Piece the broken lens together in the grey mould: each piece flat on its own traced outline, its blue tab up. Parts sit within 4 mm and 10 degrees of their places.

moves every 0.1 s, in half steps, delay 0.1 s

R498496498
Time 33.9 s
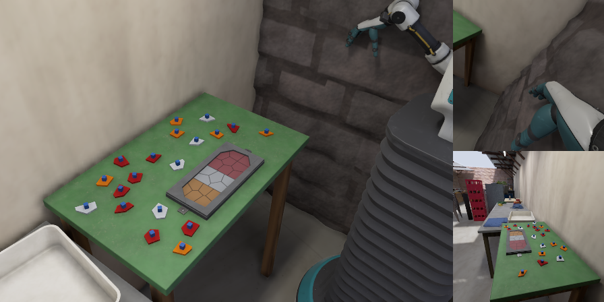C541 R636671600500600500428500570096t515488623i521606624m504606625r487607622l472604602e706666542

Rm500498500
Ri498500500m500481499r500489501l500498501
Ri496500500m500456485r500458494l502476507
Ri495500500m502445462r502437467l506446496
Rm502460457r503450448l507439468
Ri498500500m502483470l505462455
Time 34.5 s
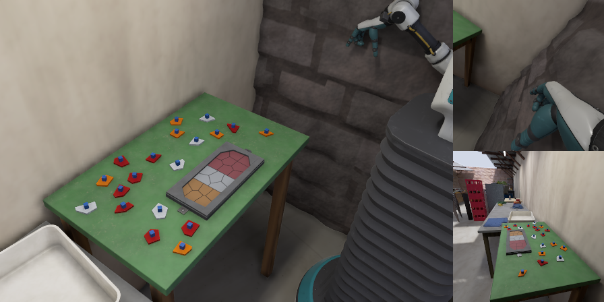C541 R636671600500600500428500570076t515488623i517605624m505552599r488549602l476562605e706665542

Rm501496487l501489465
Rm500499494l500501487
Rm500500495r500501495l501500495
Rl501501496 B500500502
Rr500500498l501500498 B500500508
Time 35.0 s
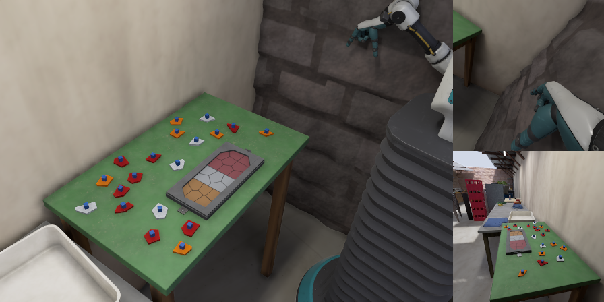C541 R636671600500600500428500570072t515488623i515605624m506544575r490540568l479538562e706665542

Rr500500499l500501499 B500500517
R498498498 B500500526
B500500535
B500500543
B500500550
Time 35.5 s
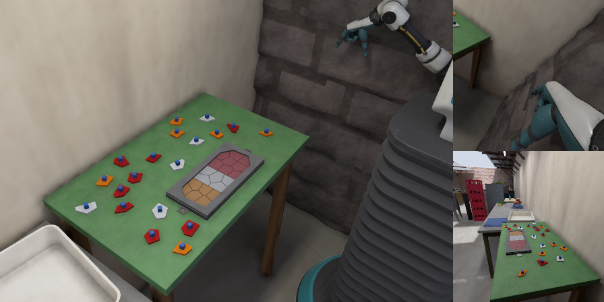C541 R623671597500600500422500563072t515488623i515605624m506544574r490540566l479539560e700665545

B500500556
B500500562
B500500567
B500500572
B500500577
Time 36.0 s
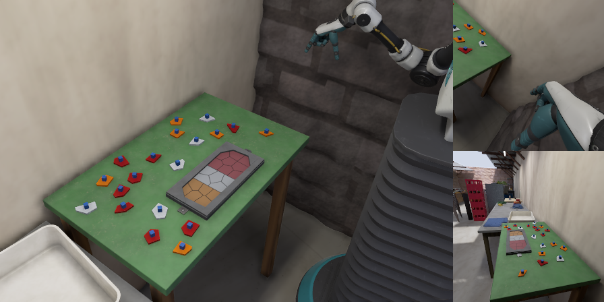C541 R591671586500600500410500543072t515488623i515606624m506544574r490540566l479539560e679665552

B500500579
B500500582
B500500582
B500500581
B500500581
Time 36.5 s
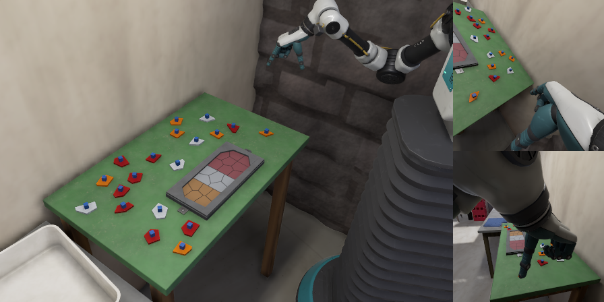C541 R555671560500600500401500514072t515488623i515606624m506544574r490540566l479539560e649666554

B500500580
B500500576
B500500573
B500500569
B500500563
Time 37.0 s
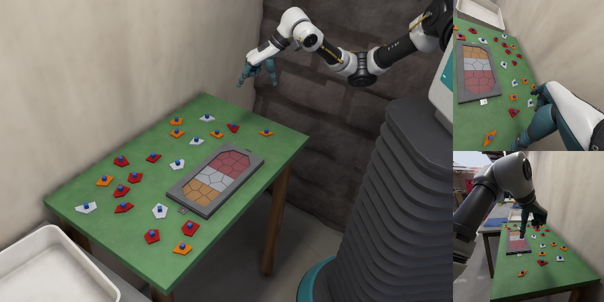C541 R529671525500600500401500485072t515488623i515606624m506544574r490540566l479539560e621666547

B500500557
B500500551
B500500544
B500500536
B500500527
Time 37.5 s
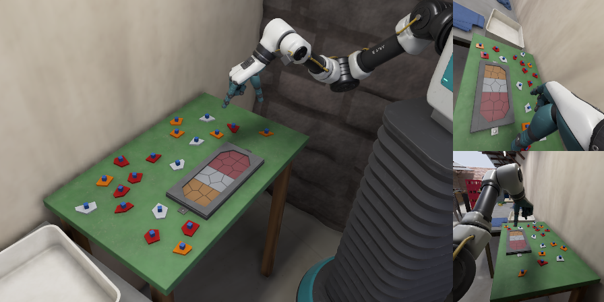C541 R518671499500600500406500466072t515488623i515606624m506544574r490540566l479539560e603666537

B500500519
B500500511
hold
hold
hold
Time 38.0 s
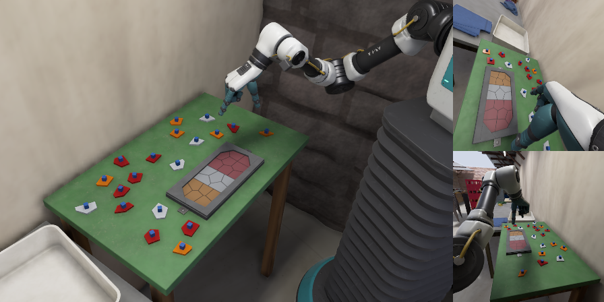C541 R516671492500600500408500461072t515488623i515606624m506544574r490540566l479539560e598665534

hold
hold
R507506507500508500500t500510502i500490502
R517516517502516500500t500512501i500489501
R526528528504522500500t500513501i500486501
R531534535504528502500t500511500i500489500
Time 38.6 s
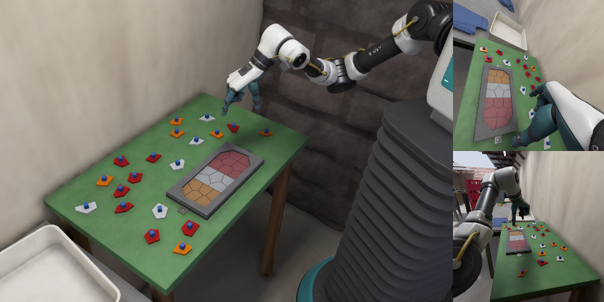C541 R518673494500600500406501467059t515496625i515597626m506544574r490540566l479539560e600666536

R533538539504534502500t500511500i500488500
R533540539504536500500t500511500i500489500
R533542539504534500500t500510500i500488500
R533540539504534500500t500510500i500488500
R533540541504534500500t500509500i500488500
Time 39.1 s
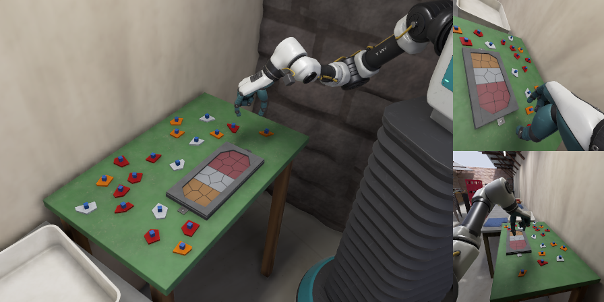C541 R526684505500600503400500495033t515513625i515578626m506544574r490540566l479539560e613667544

R533542541504534498500t500509500i500495500
R533542541504534498500t500510500i500495500
R533542541504534498500t500503499i500494499m500500499r500500499l500500499
R533542541504534498500t500503500i500497500m500500501r499500500
R531540539504534498500t500503499i500497499m500500501r500500499
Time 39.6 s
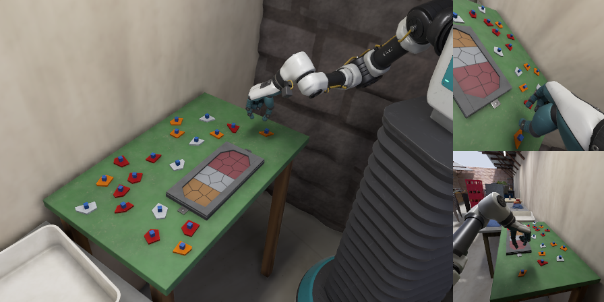C541 R535696516502600506404500527014t515526625i516566625m506544574r490540566l479539560e625667547

R529540539504534498500t500508498i500494498m500500497r500500498l500500498
R527538536504532498500t500501500i500499500m500500499r501500500l500500501
R526532530504526498500t500503499i500497499m500500499r500500499l500500499
R520524524502522498500t500496501i500504501m500500502r500500501l500500501
R513516517502516498500t500498501i499504501
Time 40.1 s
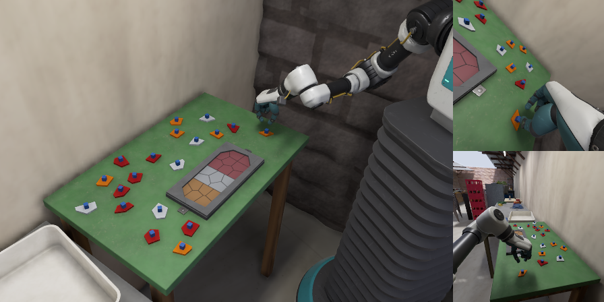C541 R542706527505600508415500553008t515530624i516562625m506543573r491540565l479539559e632669547

R507508509502508500500i499504501
R504506502502504500500r500500501
R502508498
R500508496500500500500
R498506498
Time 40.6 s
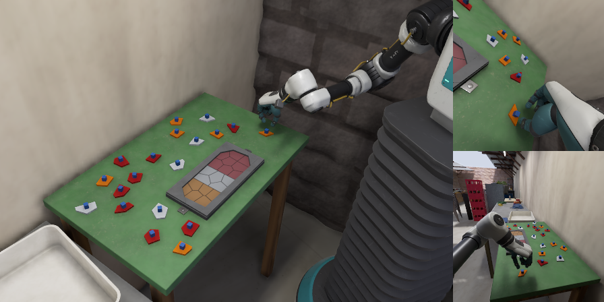C541 R545710530506599509420500560011t515528625i515565625m506543574r490540566l478539559e634670546

R498504498
hold
hold
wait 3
R500496494
hold
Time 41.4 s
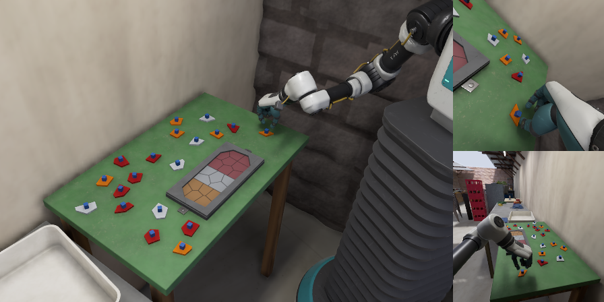C541 R544711530506599508420500560011t515528625i515565625m506543574r490540566l478539559e634670545

R498496496
R498496498
hold
R500498498
R500512496
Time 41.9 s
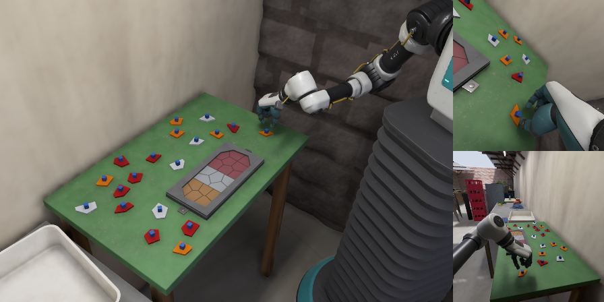C541 R544711529506599508420500560011t515528625i515565625m506543574r490540566l478539559e634670545

R500524496
R500528496
R500526496t500506500i500496500
R500516498
R500506498t500506500i501495500
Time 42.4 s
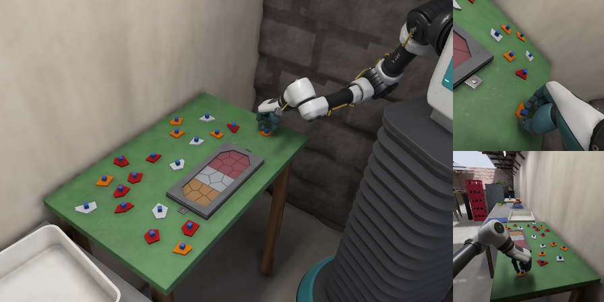C541 R544717529506599508420500560008t515531625i515564625m506543574r490540566l478539559e636673541

Rt500504500i501495500
Rt500502499i500498499
Rt500506498i500495498m500500498r500500498l501500499
Rt501508498i501494498m500500497r500500497l501500497
R500496498m500500497
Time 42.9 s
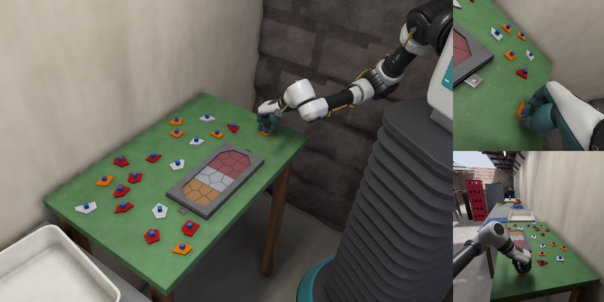C541 R544718529506599508420500560001t515535624i516559625m506544573r490540565l479539559e636673540

R500484498t501506498m500500497r500500497l501500497
R498470498t500505498i501494498m500500497r500500497
R491452489500494500500m500500497r500500497l500500498
R482442478500488500500m500500497r500500497l500500498
R467448459500478500500
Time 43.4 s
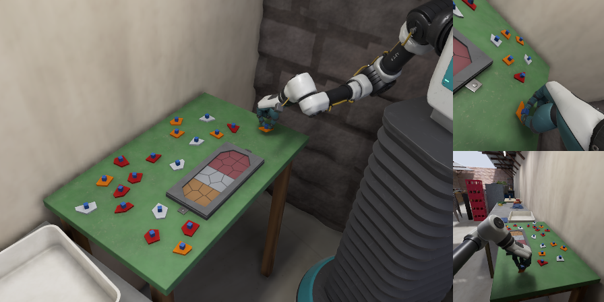C541 R543711528506599509418500558001t515536624i516559625m506544568r491540561l479539555e634672543

R455462442502468500500m500500497r499501498l500501498
R447480433502464500500
R445492433500462500500
R445498433500462500500t501506498m500501499r500502499l500501499
R445498435500462502500
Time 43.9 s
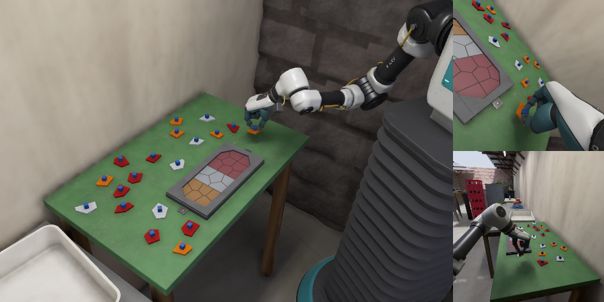C541 R531704513503599510405500531001t515536624i516559625m507544565r490540558l478540553e626678531

R447498435500462502500
R447498435500462502500
R447498435500462500500
R447496435500462500500
R449496436500464502500
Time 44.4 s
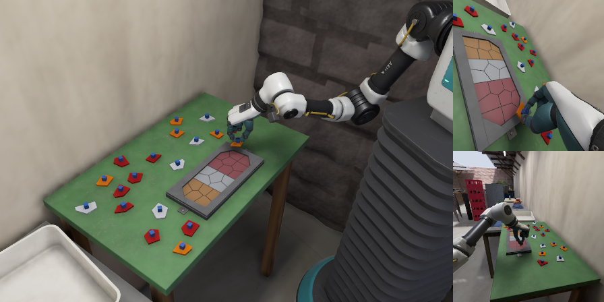C541 R516704496499599511400500496001t515536624i516559625m507545565r490542557l478541552e615681514

R449496436500464502500
R449496436498462502500
R447496435498462502500
R447498437500462502500
R447496435500462502500
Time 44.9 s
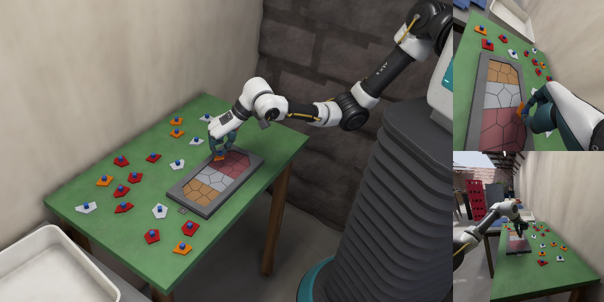C541 R502705479495599509407499463001t515536624i516559625m507545565r490542557l478541552e602678502

R449496436498462502500
R449494436498462502500
R449496438500464502500
R451496440500464502500
R456498446500468502500
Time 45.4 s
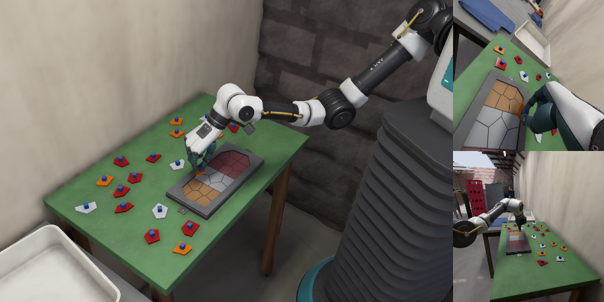C541 R487705462492599507425498434001t515536624i516559625m507545565r490542557l478541552e587668490

R466502455500474502500
R479508468500482500500
R489512483498490500500
R497516494
R500520498500498502500
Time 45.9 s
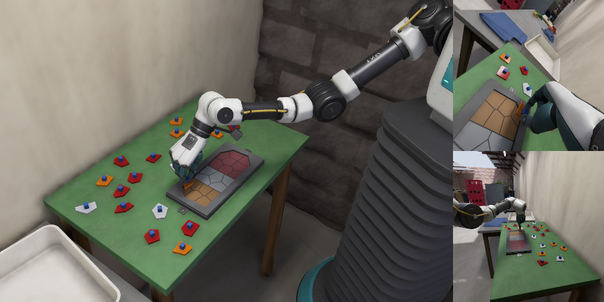C541 R480708453491599504439498421001t515536624i516559625m507545565r490542557l478541552e576656483

R502516500
R504510498
R504504498
hold
hold
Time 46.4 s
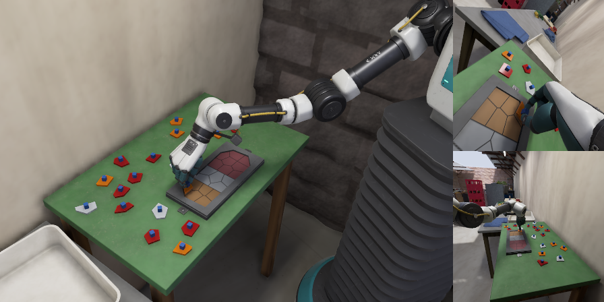C541 R480712453490599504439498421001t515536624i516559625m507545565r490542557l478541552e576656482

R502494500
hold
hold
R504496500
R506494500
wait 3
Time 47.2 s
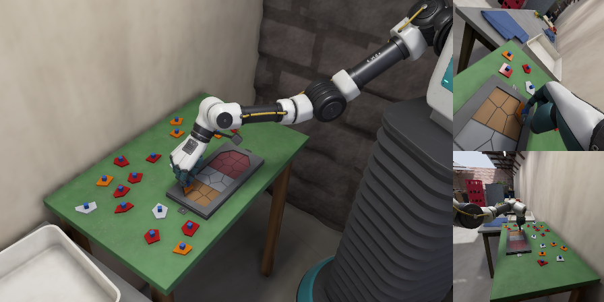C541 R480711454490599504439497421001t515536624i516559625m507545565r490542557l478541552e576656483

R502500502500502500500
R500504502498504500500
R502506502
R502506500
R502504500
R500500498
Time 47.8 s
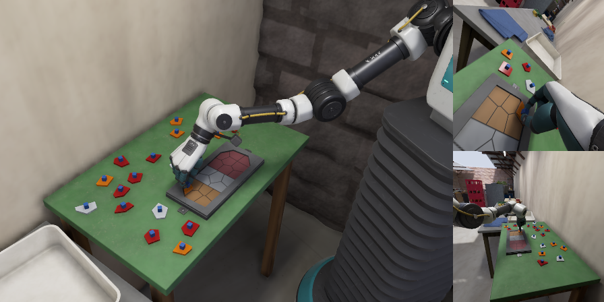C541 R480713454490599504438497422001t515536624i516559625m507545565r490542557l478541552e576656483

R500498500
R500498500
hold
hold
hold
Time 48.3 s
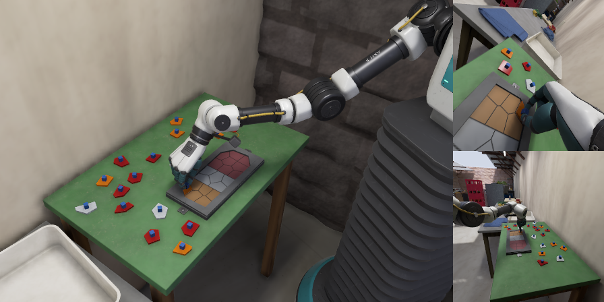C541 R479714454490599504438497422001t515536624i516559625m507545565r490542557l478541552e575655483

R504498498t501503499i500497499
Rt499500500i500499500
Rt500498500i500502500
R502494500t500496500i500504500
R502482500
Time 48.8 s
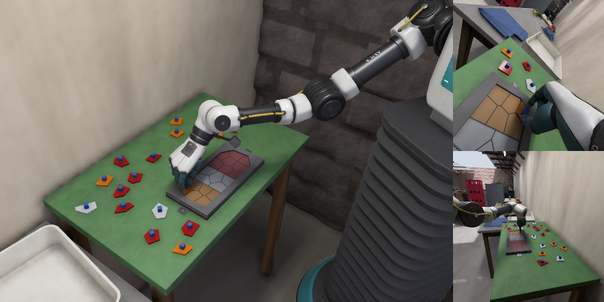C541 R479714454490599504438497422004t515534624i516560625m507545565r490542557l478541552e575655483

R504470500t500497500m500500502r500500501l500500501
R505468510t500497500i499502500m500499505r500500502
R506472525502496502500m500500504r500497504l501498505
R506476551504494502500m500499506r500499506
R508482575504492502500t500499500m500499505l500500503
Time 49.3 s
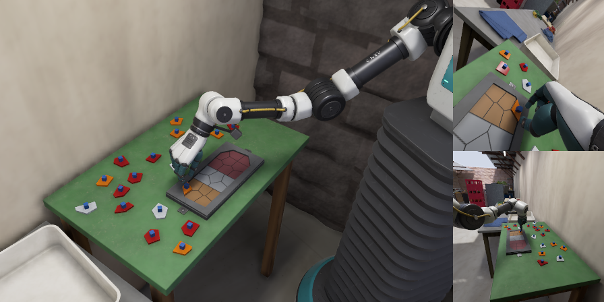C541 R479708458489599504439497421010t515529624i515565625m507544569r490540561l479540555e576657485

R510488593504490504500r500501503l500500503
R510492597506488504500m500500502r500500502l500500502
R510496597506488504500
R510496597506488504500l500500501
R512496597506488504500r500500501
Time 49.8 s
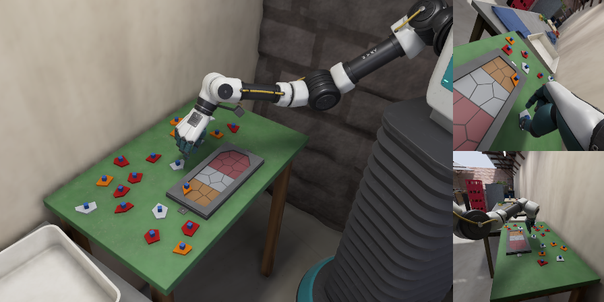C541 R481707483485599508447498415010t515529624i515565625m507543574r490541565l478539559e578660502

R510496595503488506500
R510496593503490506500
R509496587504490504500
R508498569504492504500
R508502553504494502500
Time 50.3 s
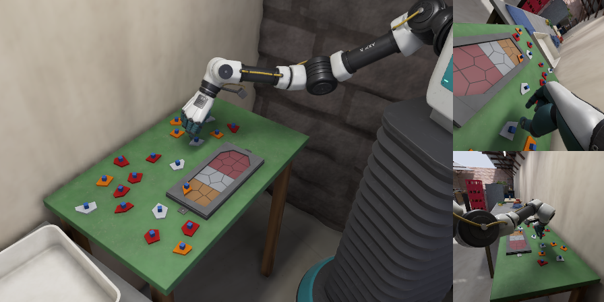C541 R482707508480597510456500410010t515529624i515565625m507543574r490541566l478539559e580657520

R507506533502496502500
R505508516
R503512506
R504516502
R504514498
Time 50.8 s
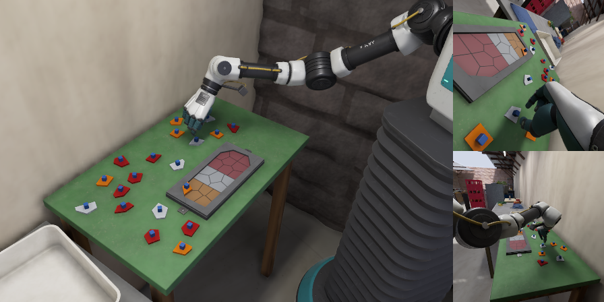C541 R483710514478597510458500409010t515529624i515565625m507543574r490541566l478539559e580656524

R502508498
R502502498
hold
R504496498
hold
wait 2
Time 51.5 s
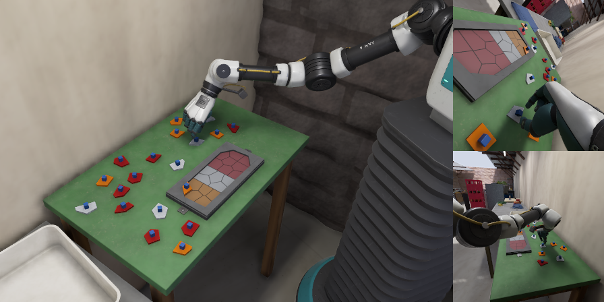C541 R483712514478597510458500409010t515529624i515565625m507543574r490541566l478539559e580656523

R502506498
R502518498
R504520496
R504516498t500503501i500497501
R504508500
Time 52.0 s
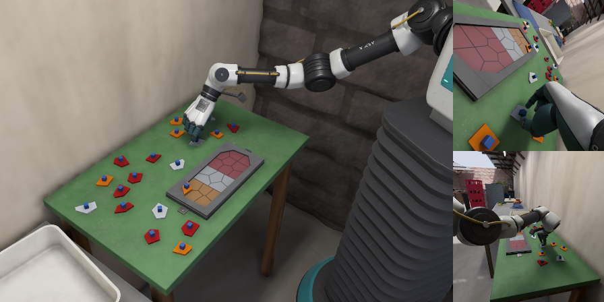C541 R483716514478597510458500409010t515529624i515565625m507543574r490541566l478539559e579656521

R502502500t500504500i500495500
Rt500506500i501494500
Rt500504499i501495499
Rt500507498i501492498m500500497r500500497l501500498
Ri501494498
